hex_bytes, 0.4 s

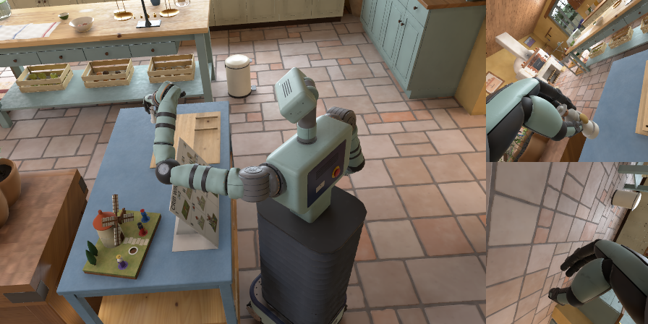R 483 1540 1505, 79 61 10, -39 36 84, 30, tips 13 18 105, 17 61 105, 4 60 106. L -423 865 1243, -23 96 17, 78 29 -56, 13, tips 13 -25 105, 18 -52 105, 3 -48 105. Base. Camera 2134, -4 68 73, 100 6 0

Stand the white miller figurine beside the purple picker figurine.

8007FC7FD800800800A0D800800800800800800800800800404A337007AA8C4A7DFF2800800800800800800800800800800800800
